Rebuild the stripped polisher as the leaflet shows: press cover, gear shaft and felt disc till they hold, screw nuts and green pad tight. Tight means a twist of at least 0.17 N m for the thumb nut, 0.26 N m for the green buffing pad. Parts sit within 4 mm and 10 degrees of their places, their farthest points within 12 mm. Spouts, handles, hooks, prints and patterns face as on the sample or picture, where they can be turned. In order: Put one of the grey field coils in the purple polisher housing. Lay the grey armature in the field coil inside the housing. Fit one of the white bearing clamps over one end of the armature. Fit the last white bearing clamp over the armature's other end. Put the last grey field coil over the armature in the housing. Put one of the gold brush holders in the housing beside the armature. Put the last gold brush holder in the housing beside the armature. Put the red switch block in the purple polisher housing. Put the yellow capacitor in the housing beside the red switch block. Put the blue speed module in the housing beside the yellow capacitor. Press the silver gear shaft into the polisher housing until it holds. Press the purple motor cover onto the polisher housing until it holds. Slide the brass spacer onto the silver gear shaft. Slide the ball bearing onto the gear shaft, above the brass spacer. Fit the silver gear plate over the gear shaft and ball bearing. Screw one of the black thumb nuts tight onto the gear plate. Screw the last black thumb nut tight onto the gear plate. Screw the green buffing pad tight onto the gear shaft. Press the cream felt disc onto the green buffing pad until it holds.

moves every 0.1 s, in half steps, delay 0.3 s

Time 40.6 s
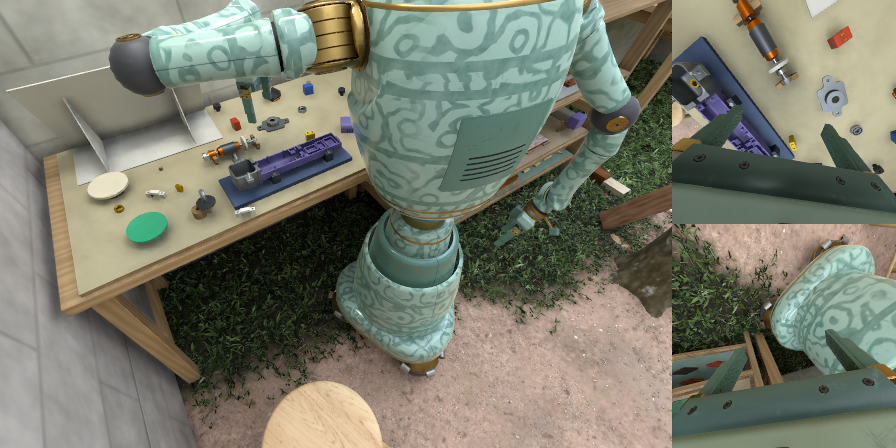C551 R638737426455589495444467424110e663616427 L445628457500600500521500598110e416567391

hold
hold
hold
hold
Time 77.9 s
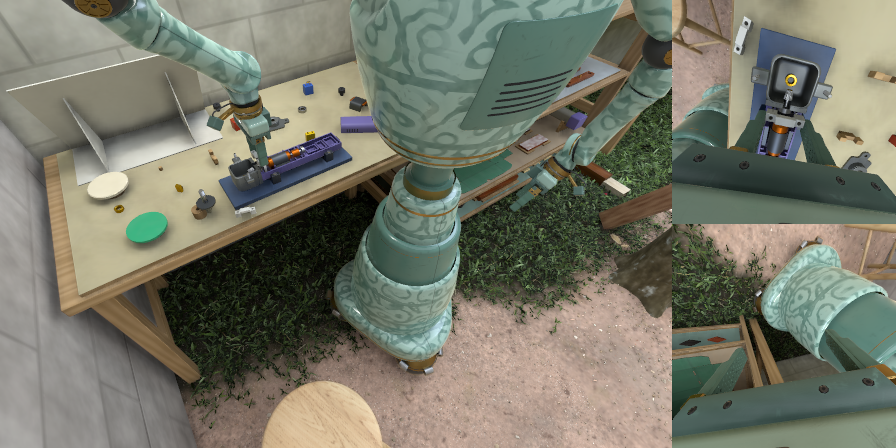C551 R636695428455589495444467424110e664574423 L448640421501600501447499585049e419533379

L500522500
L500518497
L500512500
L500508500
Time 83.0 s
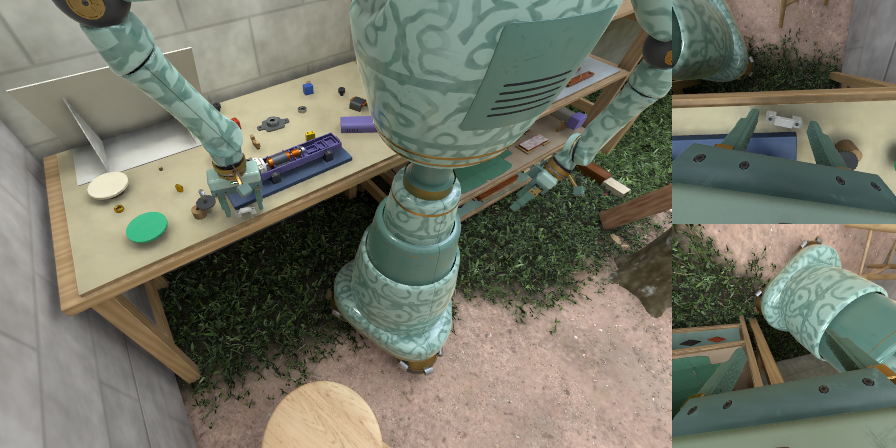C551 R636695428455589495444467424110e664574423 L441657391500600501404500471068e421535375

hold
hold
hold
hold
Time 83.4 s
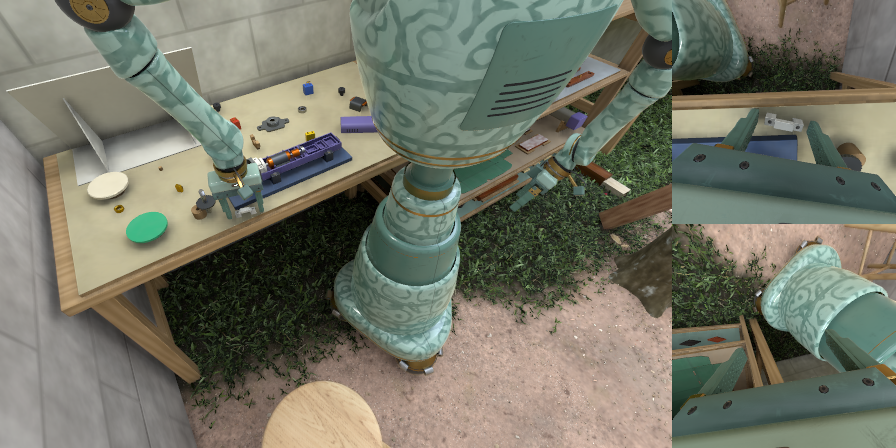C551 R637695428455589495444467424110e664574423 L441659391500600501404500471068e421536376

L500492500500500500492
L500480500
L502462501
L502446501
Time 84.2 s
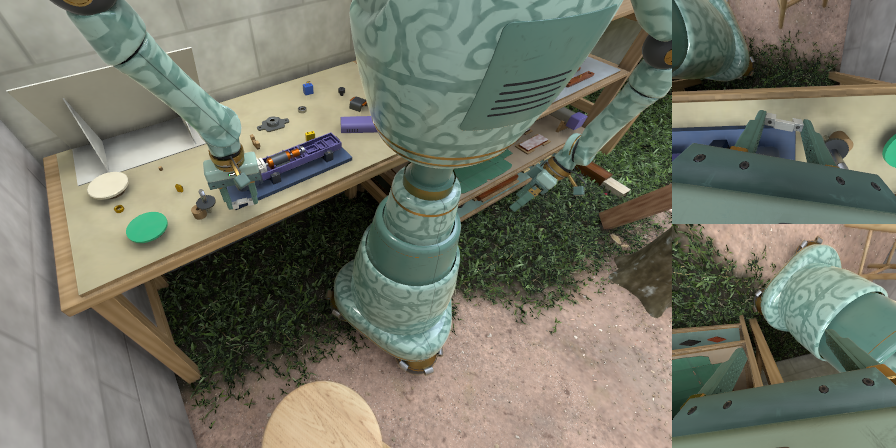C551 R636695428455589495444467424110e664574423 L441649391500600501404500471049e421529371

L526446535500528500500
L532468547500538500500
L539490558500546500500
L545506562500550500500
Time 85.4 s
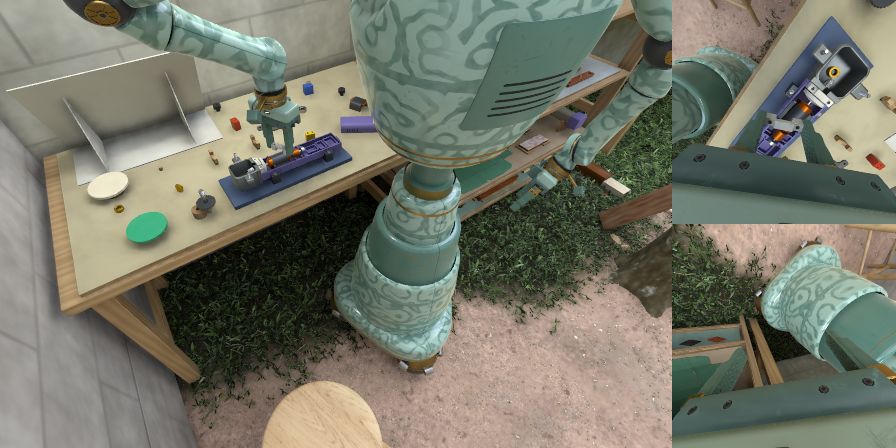C551 R637695428455589495444467424110e664574423 L464634423500600501418500557049e420536381

L526514535500528500500
L516512522500518500500
L507510510
L502506501
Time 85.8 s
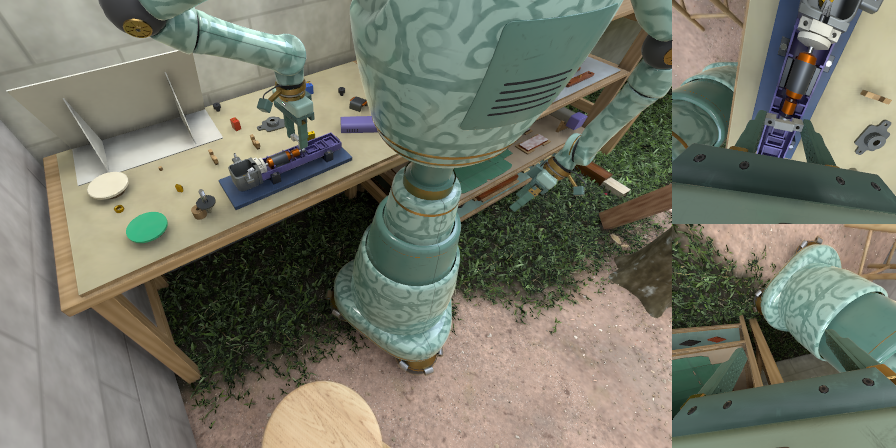C551 R636695428455589495444467424110e664574423 L473637435501600501442500581049e421546397

hold
L500500500
hold
L500500500500502500500
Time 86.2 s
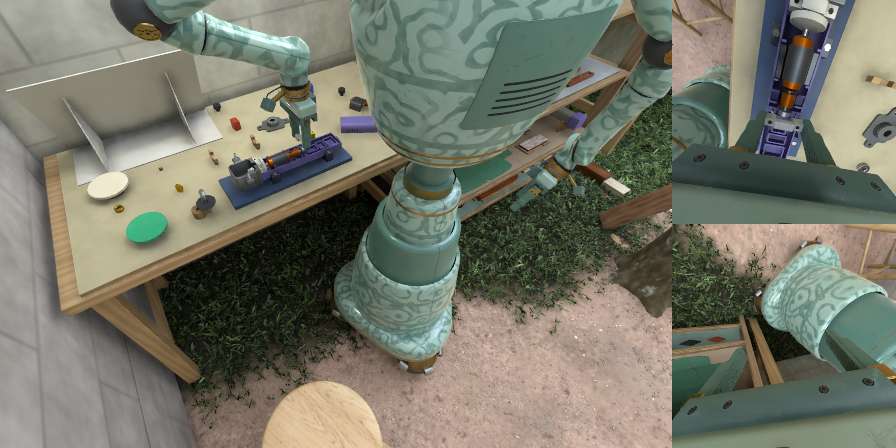C551 R636695428455589495444467424110e664574423 L474639437501600501446500584049e422548401

hold
hold
L500504500
L500508500
L500514500
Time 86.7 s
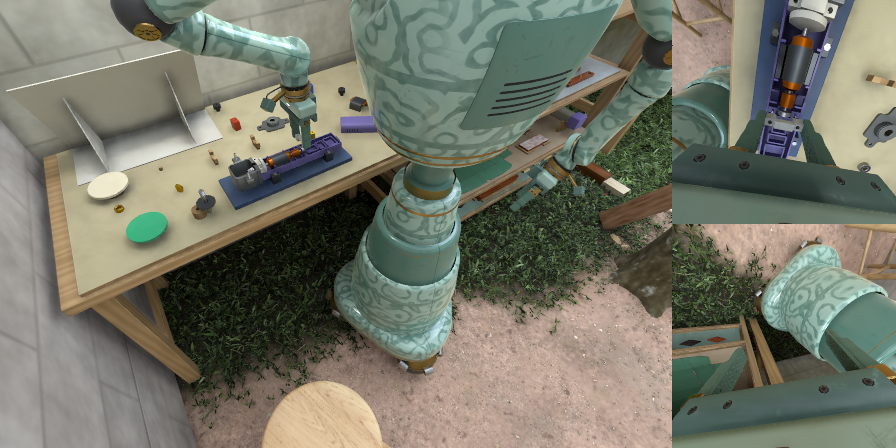C551 R637695428455589495444467424110e664574423 L474640437501600501447500585049e422548401

L500520500
L500522500502500501500
L501520498
L501514498
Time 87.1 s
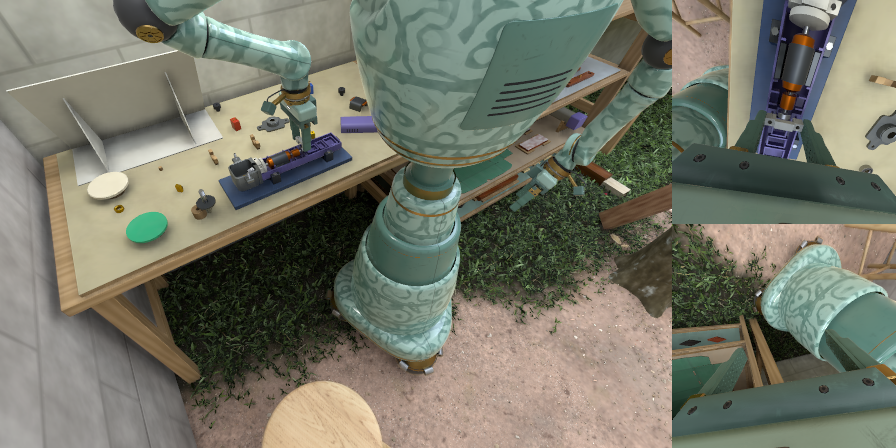C551 R636695428455589495444467424110e664574423 L474642437501600501447500585049e423549401

L500508500
hold
hold
L500502500
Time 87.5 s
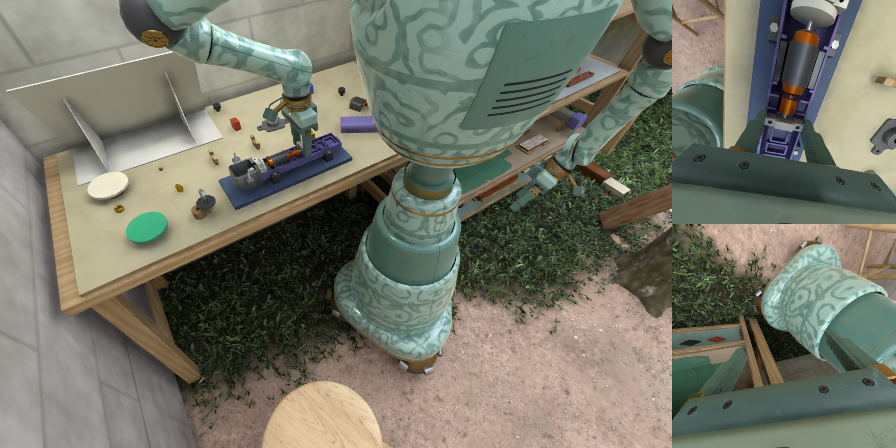C551 R637695428455589495444467424110e664574423 L475646437500600501447499585049e424552402

L500500500
R500498500
L500500500500500500510
L500500500500500500508
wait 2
L500496500
L500490500
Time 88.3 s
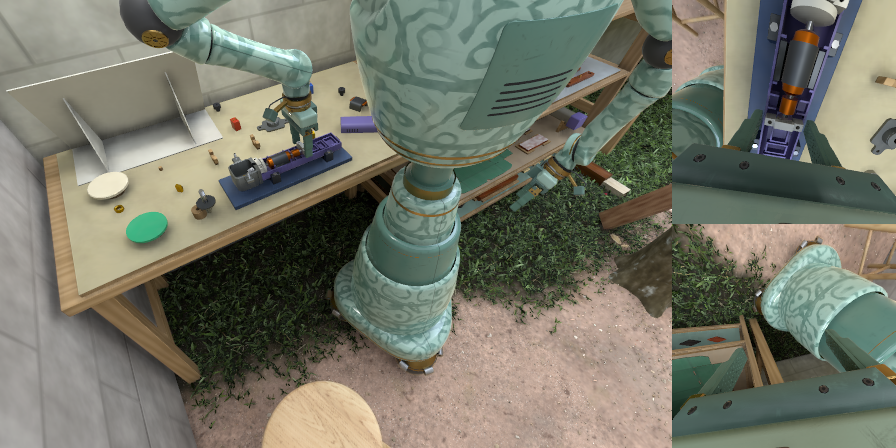C551 R637695428455589495444467424110e664574423 L475646437500600501447499585058e424552402

L500480500
L500464503
L506454509
L513456523500496500500
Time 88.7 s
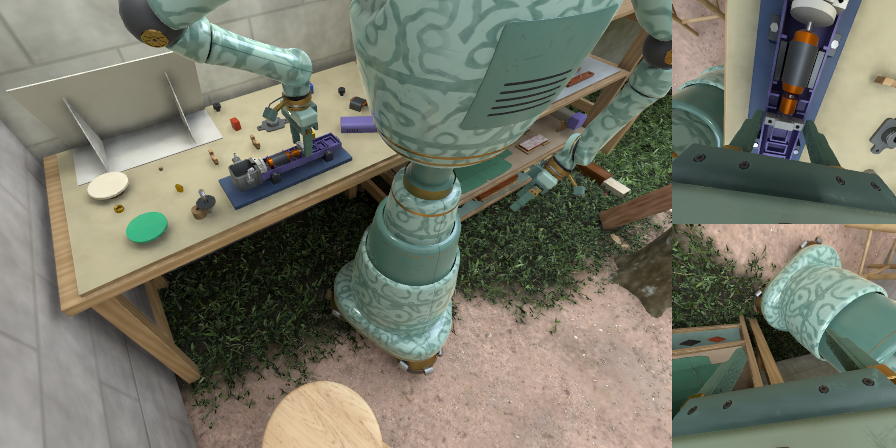C551 R637695428455589495444467424110e664574423 L475645437500600501447499585057e424551402

L522466540500494500517
L534484561500490500500
L543502578498488499500e527524583
L549510588500488500500
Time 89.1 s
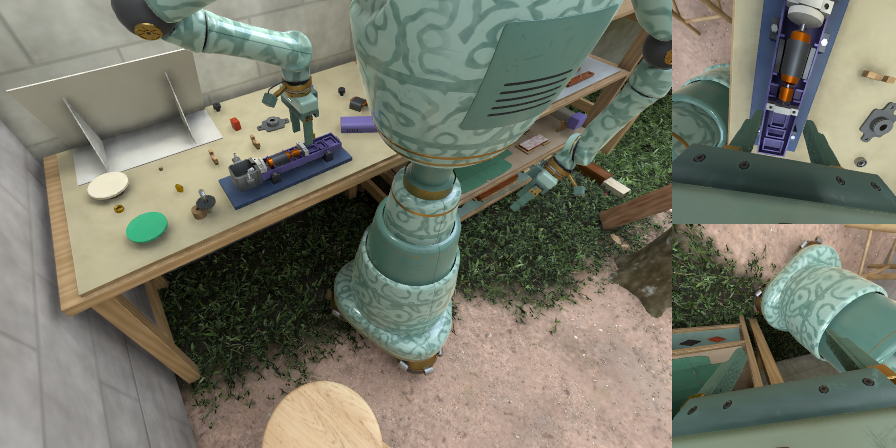C551 R636695428455589495444467424110e664574423 L475637438500600502447499585057e422548402

L552512590500486500500
L553514588500486500500
L550514589500486500500
L552514590503486500500
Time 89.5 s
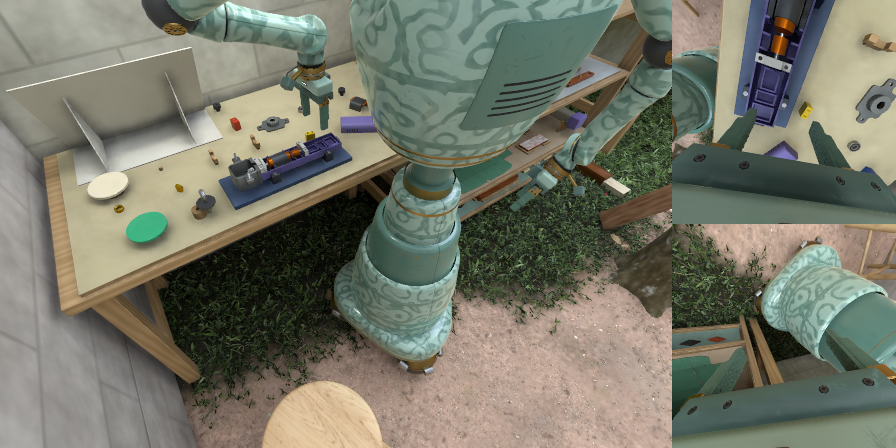C551 R636695428455589495444467424110e664574423 L485635455500600501439499579074e428553418

L552514590503486500500
L552514590500486500500
L552514590500486500500
L552514590503486500500
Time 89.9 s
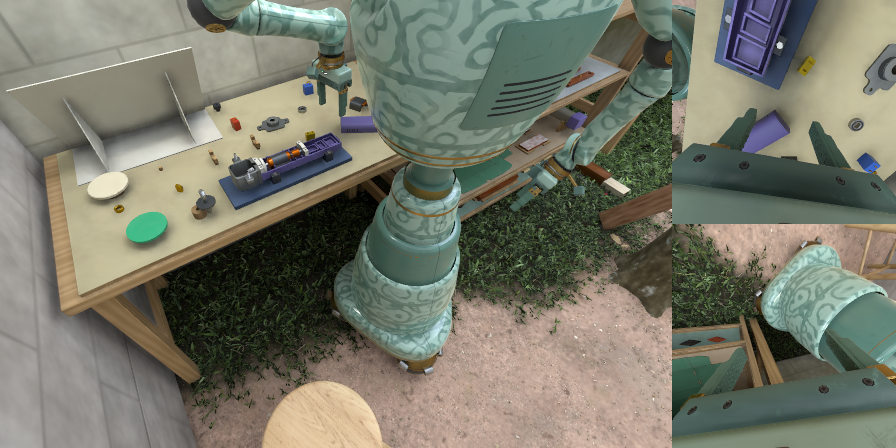C551 R637695428455589495444467424110e664574423 L497638475501600501431500572074e441558436

L549514588503486500500
L543512578503488500500
L537510564503490500500
L524508544503494500500
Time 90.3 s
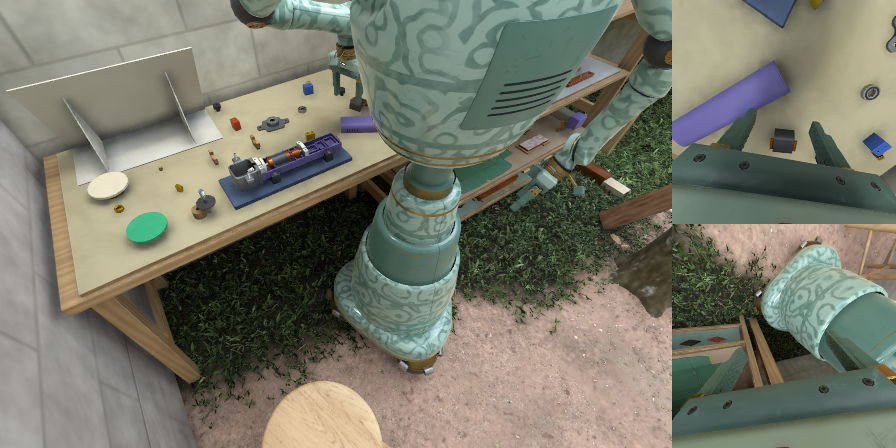C551 R637695428455589495444467424110e664574423 L508642495501600500423500564074e458562449

L512504524502496501500
L504502511
hold
hold
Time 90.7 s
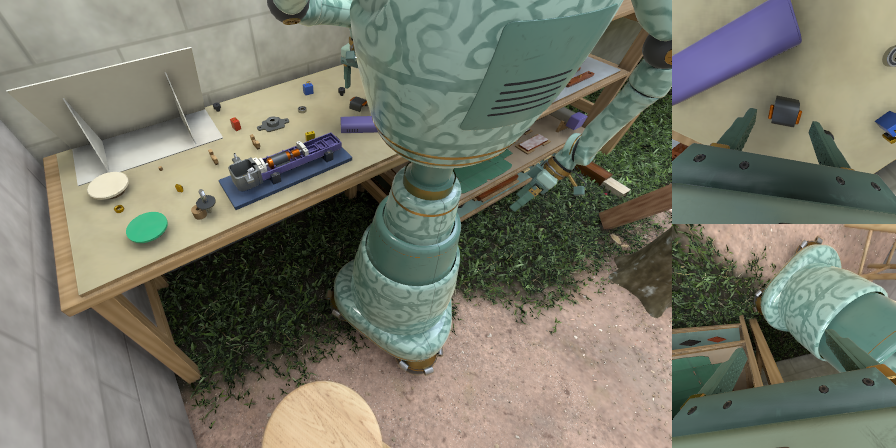C551 R637695428455589495444467424110e664574423 L517644509501600500419501558074e473563457

hold
hold
L498508499
L497518500
L499530502
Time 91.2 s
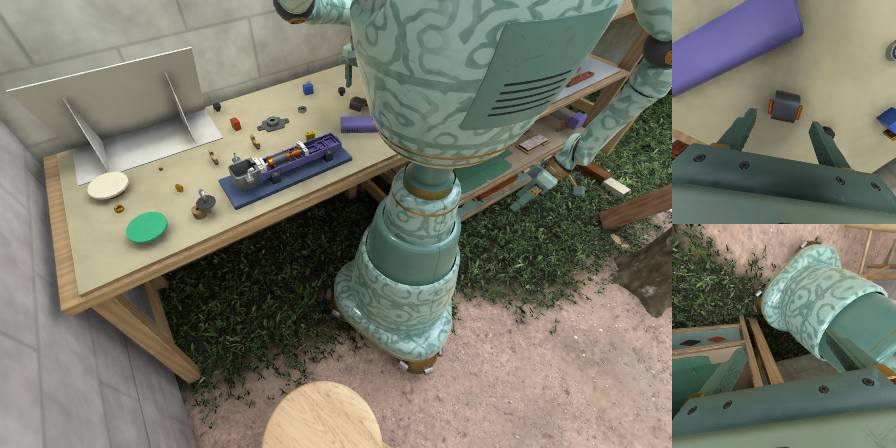C551 R637695428455589495444467424110e664574423 L517644511501600501418500557074e475563457

L499538502
L499538502501500498500
L499530502
L500518500
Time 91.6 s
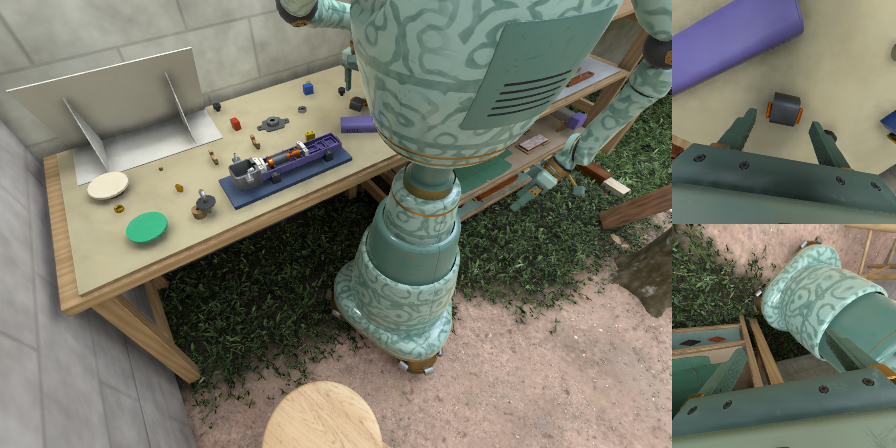C551 R636695428455589495444467424110e664574423 L517648511501600501418500557074e478565457

L500510500
hold
L500500500500500500475
hold
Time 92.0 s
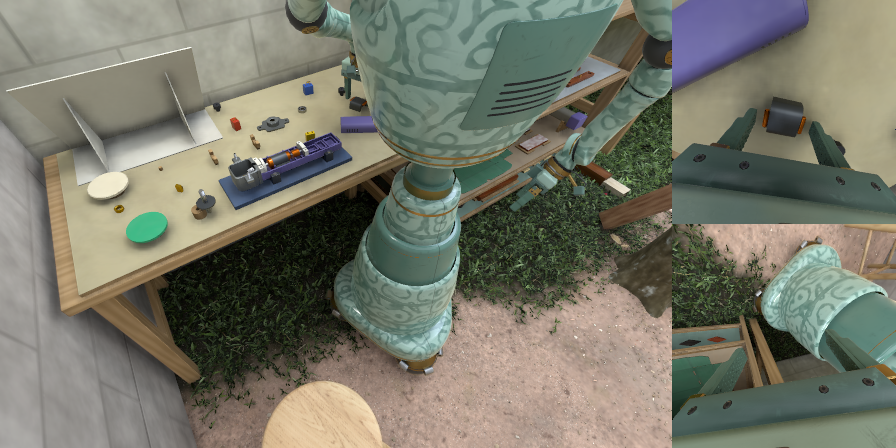C551 R637695428455589495444467424110e664574423 L517655511501600501418501557074e482567456

hold
hold
L498498499500500500492
L498488499
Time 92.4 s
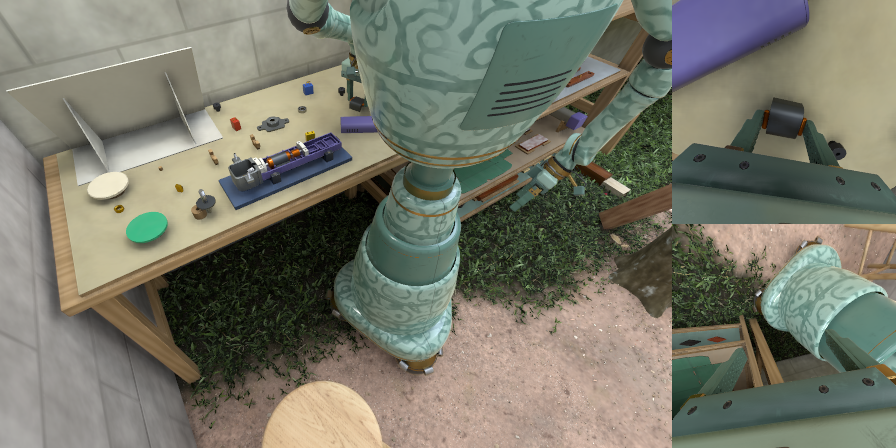C551 R637695428455589495444467424110e664574423 L517656511501600501418501557055e483568456

L498476499
L496460495500502500500
L494448488500508500500e454476505
L481450473500520500500e437474497
L468458453497532500500
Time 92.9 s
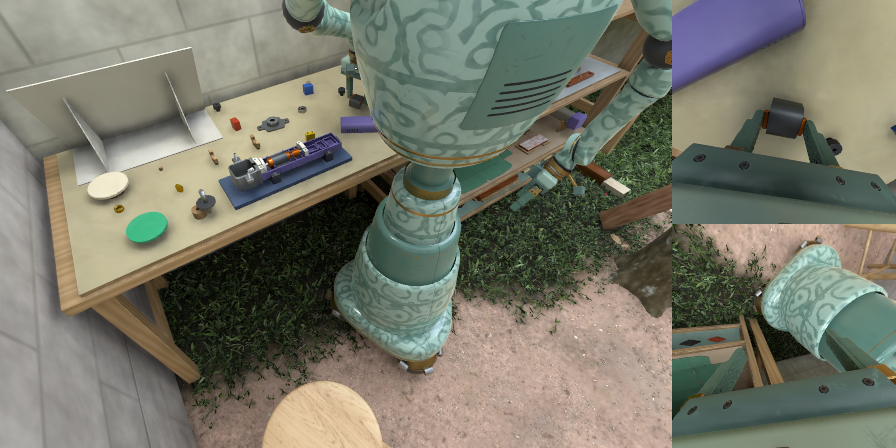C551 R637695428455589495444467424110e664574423 L517652511501600501418500557055e480567456

L454470432497544500500
L443480419500552500500
L441484412500558500500
L441486410497560500500
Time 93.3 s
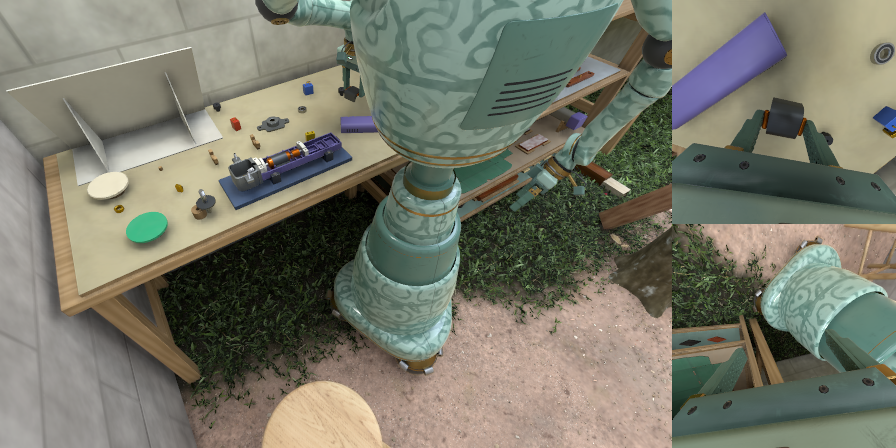C551 R636695428455589495444467424110e664574423 L512642503501600501430500572055e467562454

L440486411497560500500
L440486411497560500500
L440486411497560500500
L440486411499560502500
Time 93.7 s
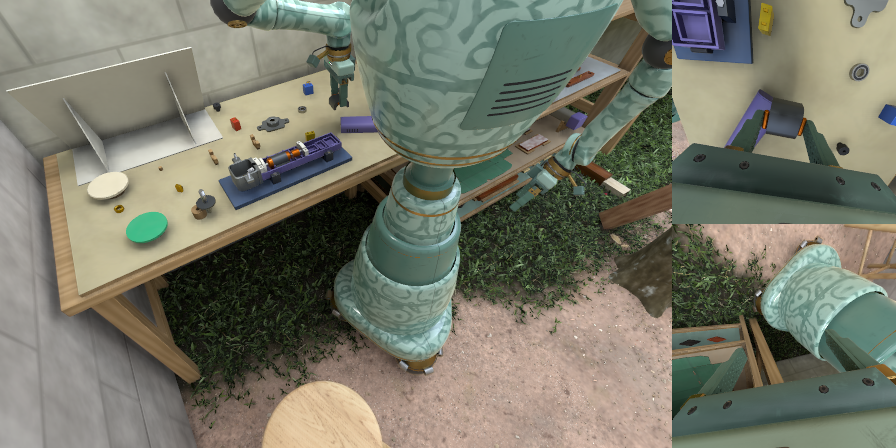C551 R636695428455589495444467424110e664574423 L498639484501600502467499594055e447559443

L440486411500558500500
L441488412498558499500
L443490414497558500500
L441490412499558502500
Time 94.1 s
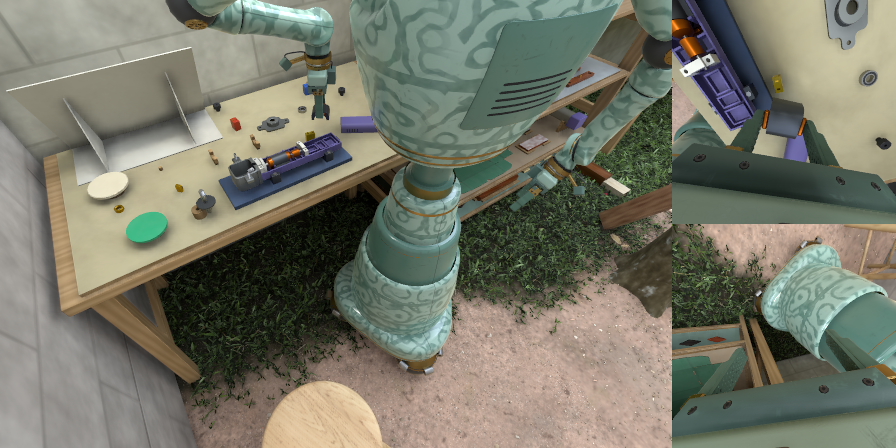C551 R636695428455589495444467424110e664574423 L485636465501600501512498599055e432554427

L441492412500558500500
L443496414500558500500
L448502420500554500500
L455506433500546500500
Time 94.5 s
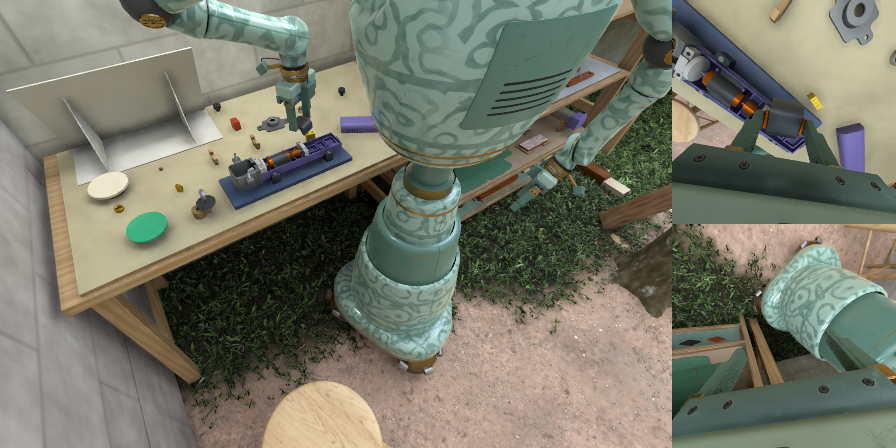C551 R636695428455589495444467424110e664574423 L472634446501600501554499584055e423546408

L466510452497532500500
L479514471497520500500
L490512487500510500500
L496508495
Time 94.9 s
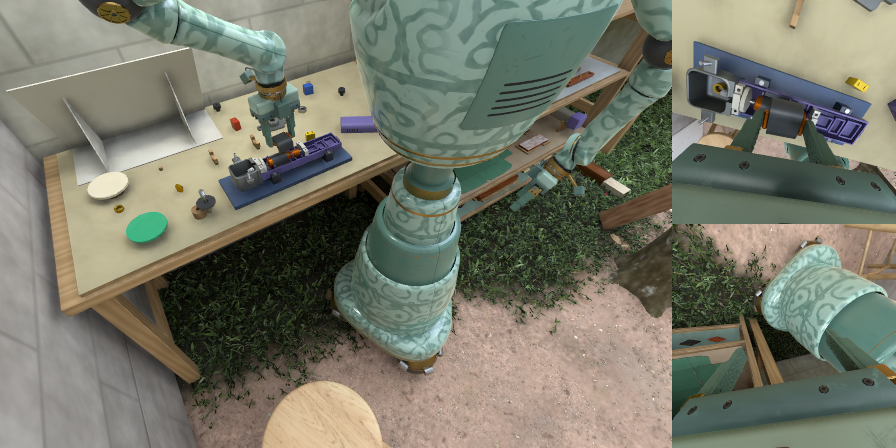C551 R636695428455589495444467424110e664574423 L461635430501600501581498558055e419538389

hold
hold
hold
L502500501
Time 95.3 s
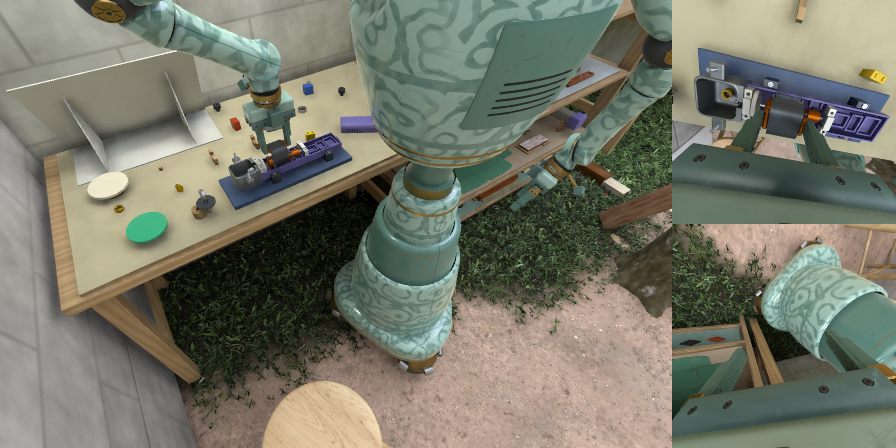C551 R636695428455589495444467424110e664574423 L459637427501600501585499553055e419537386

L504502501
L503504500
L500506500
L500512500
L501516498
L501518498
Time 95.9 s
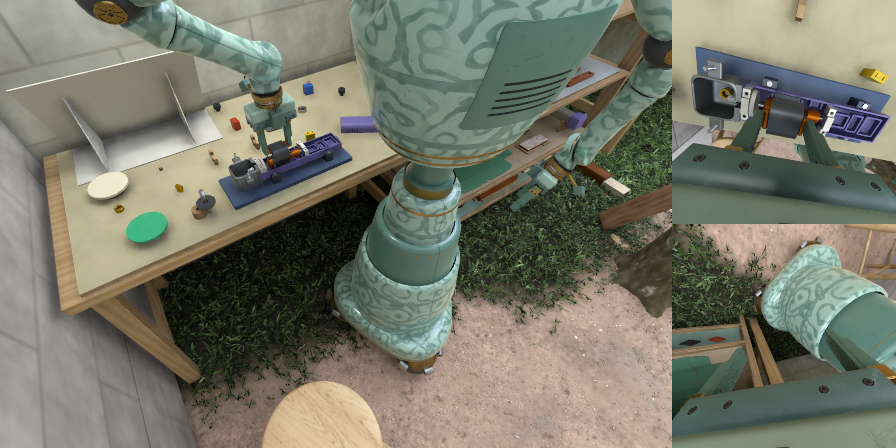C551 R636695428455589495444467424110e664574423 L460638427501600501585499553055e419537387

L500516500
L500510500
L500504500
hold
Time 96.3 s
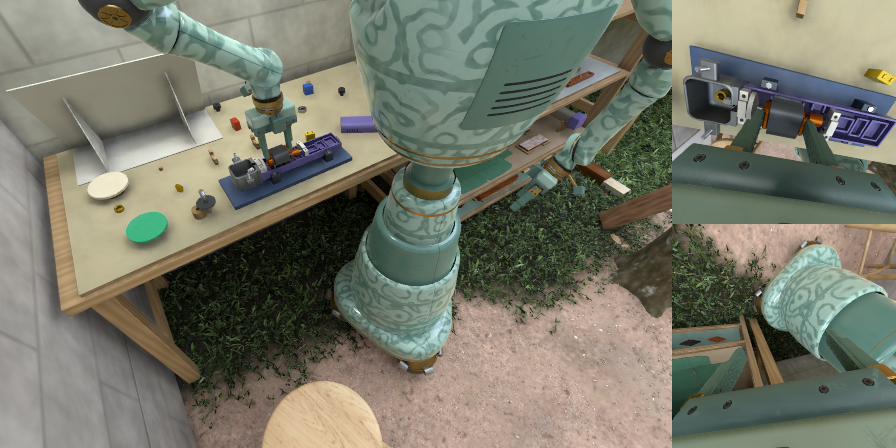C551 R636695428455589495444467424110e664574423 L460642427501600501585499553055e420539389

L500504500500500500500
hold
hold
L500504500500500500510
L500504500500500500508
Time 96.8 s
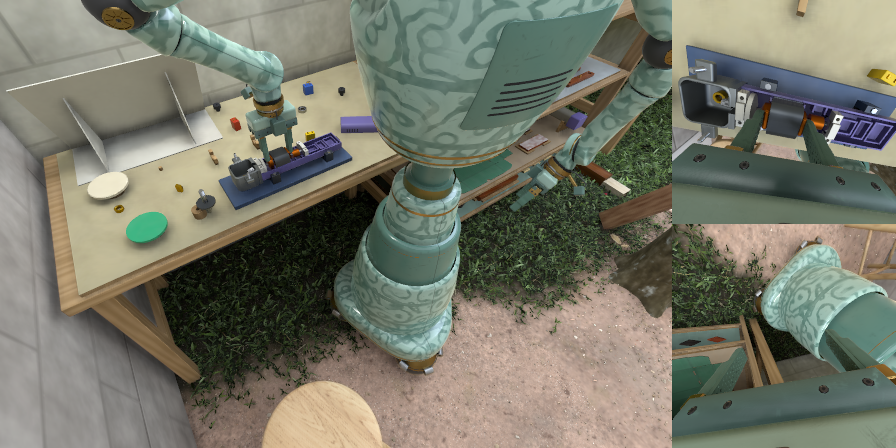C551 R637695428455589495444467424110e664574423 L460643427501600500585499553055e420540389

hold
hold
L501494498
L500486500
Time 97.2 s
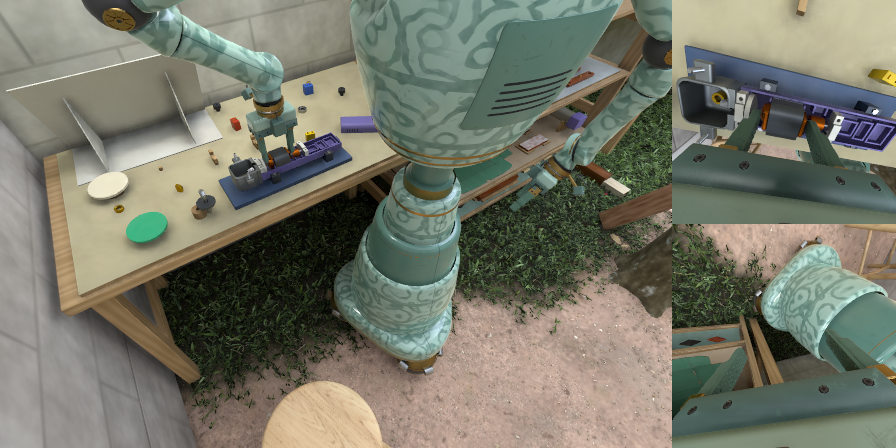C551 R636695428455589495444467424110e664574423 L460644427501600500585499553063e420541390

L497474500
L494462498500498500500
L485456496500494500500
L468460493500488500500
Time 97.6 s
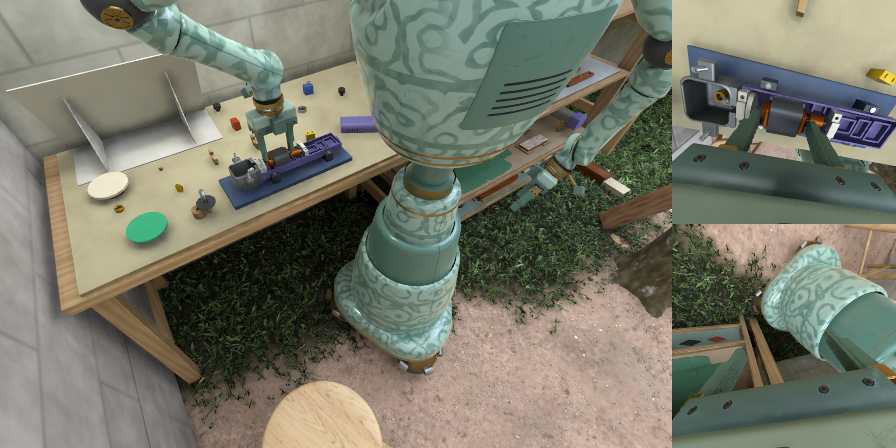C551 R637695428455589495444467424110e664574423 L460641427501600500585499553063e420540389

L447472487500482500463
L428488483500476500500
L413500482500470500500
L407504480500468500500
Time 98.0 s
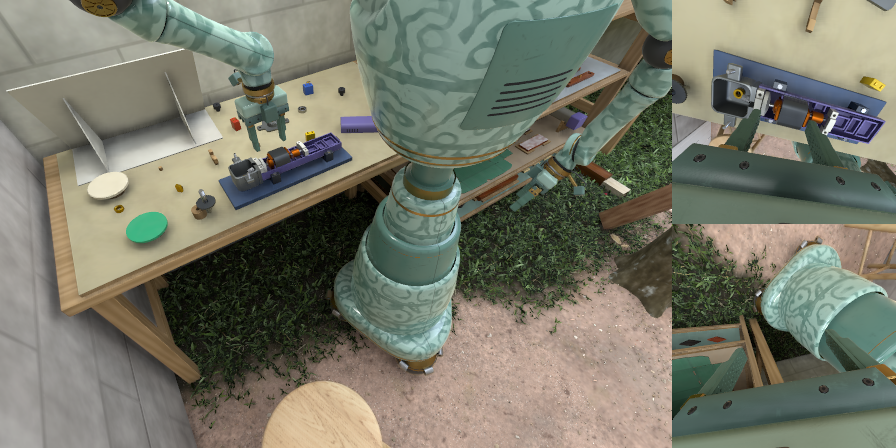C551 R637695428455589495444467424110e664574423 L454633426501600500581499559063e419533383

L406508478500468500500
L404510477500468500500
L404514477500468500500
L406520478499468502500
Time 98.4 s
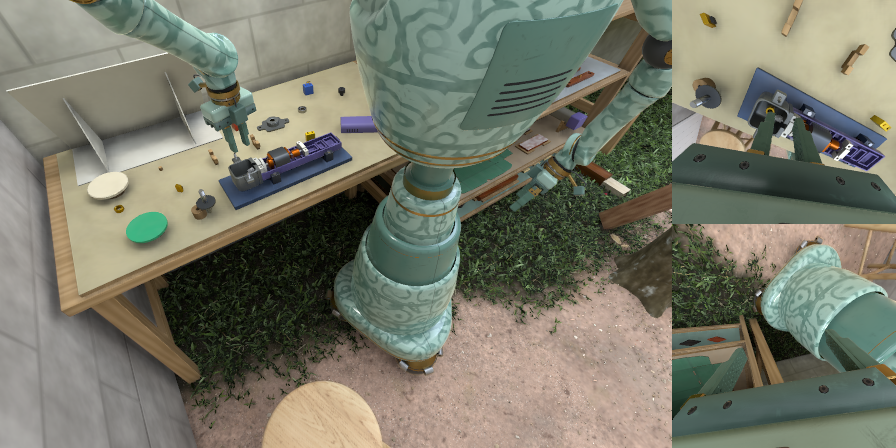C551 R636695428455589495444467424110e664574423 L435633422501600501566499575026e420526374

L407526480499468502500
L410530479502468501500
L416530481502472501500
L428526483499476502500
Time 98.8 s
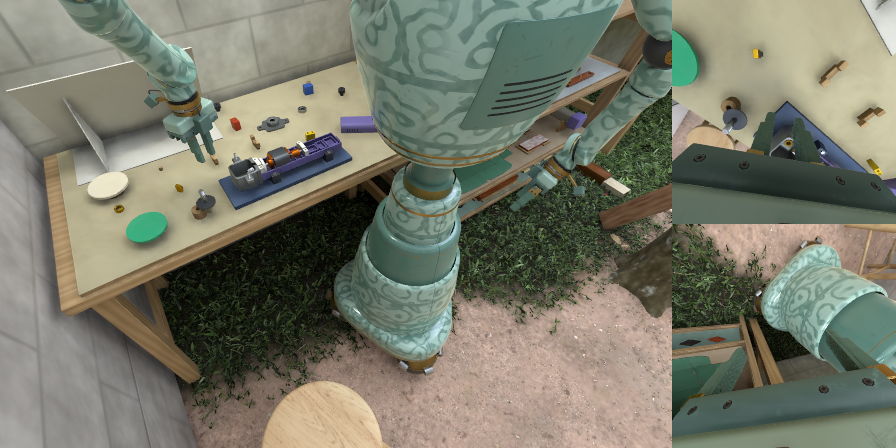C551 R636695428455589495444467424110e664574423 L416636418501600501548499588026e420525372

L447518487499482502500
L468512493500488503500
L482506497
L494502498500498500500
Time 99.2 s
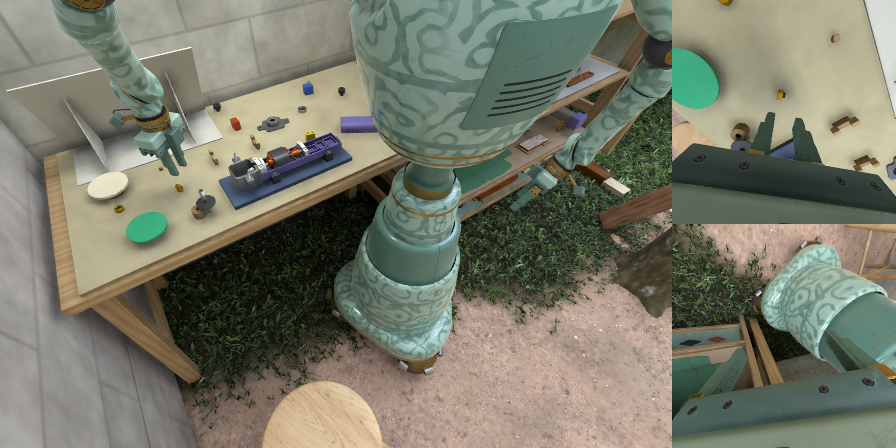C551 R636695428455589495444467424110e664574423 L397643413501600501526499597026e420529376

hold
hold
L500506500500502500500
L500516500500504500500
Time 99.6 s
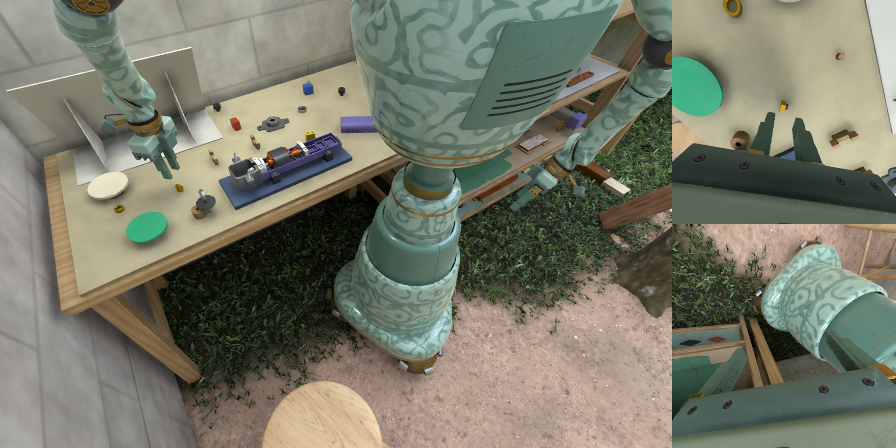C551 R636695428455589495444467424110e664574423 L393644412501600501522498598026e419531378

L498530499500506500500
L500540497500506500500
L500538497499506502500
L498530499
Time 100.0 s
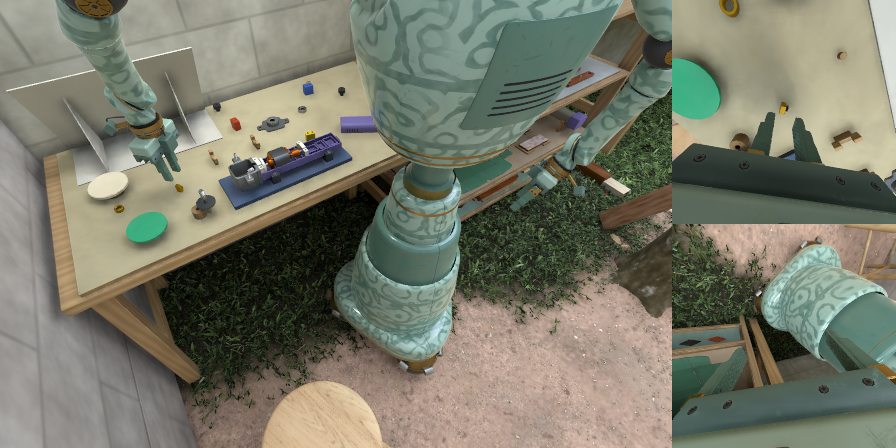C551 R637695428455589495444467424110e664574423 L393647412501600501524498597026e419532379

L500518500
L500508500
L500502500
hold
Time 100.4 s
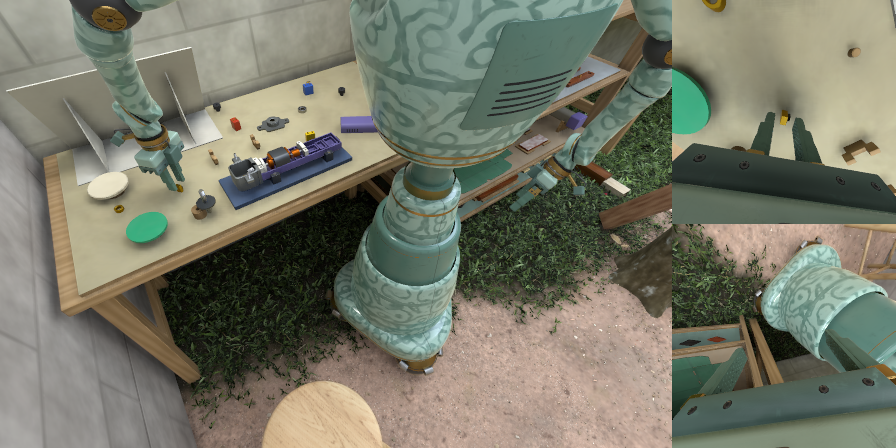C551 R636695428455589495444467424110e664574423 L393655412501600501527499596026e420538384

hold
hold
L500500500500500500474
hold
hold
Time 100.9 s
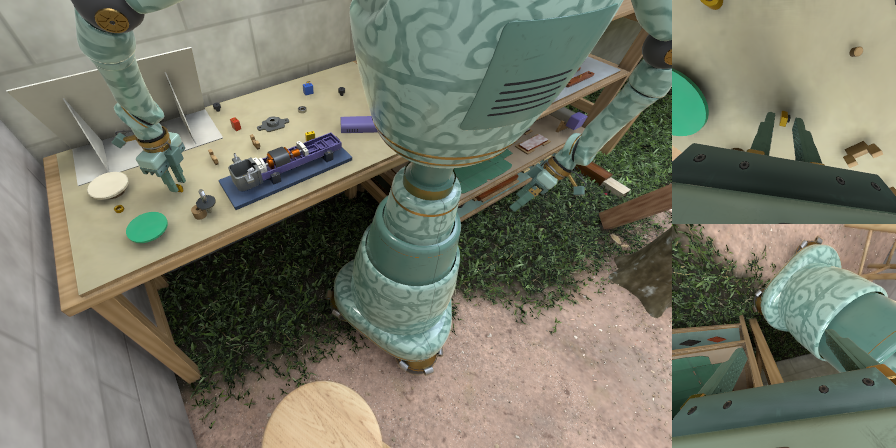C551 R636695428455589495444467424110e664574423 L393656412500600501527499596026e420539384

hold
L500494500
L500486500
L503472500
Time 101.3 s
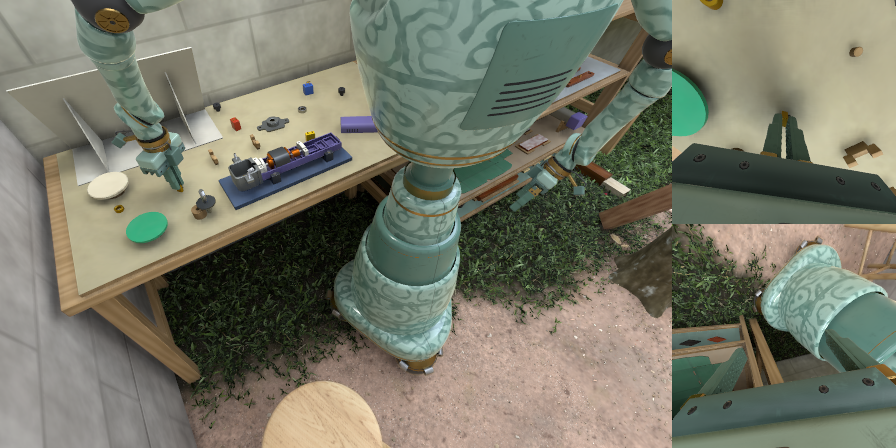C551 R636695428455589495444467424110e664574423 L393656412500600501527499596008e420539384

L507456500500498500500
L520446503501494498500
L538444509501488498500
L560448513500482500500
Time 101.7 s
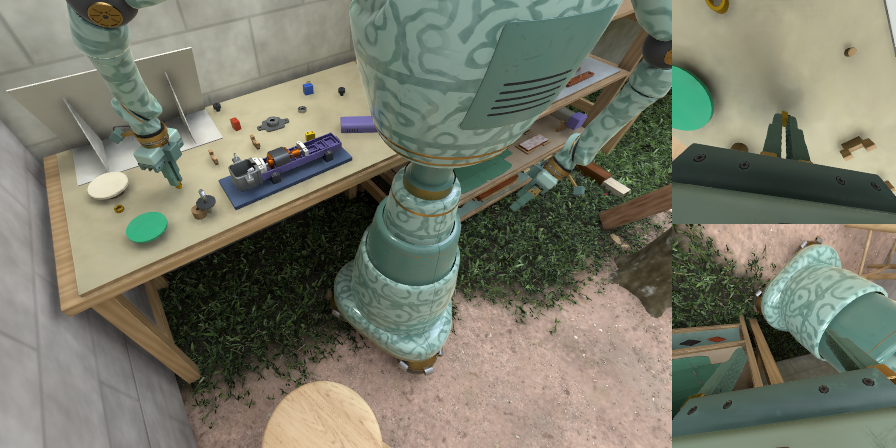C551 R636695428455589495444467424110e664574423 L393651412500600501527499596008e420537382

L578456517498478499500
L588462520500474497500
L593464520501472498500
L596468523500470500500
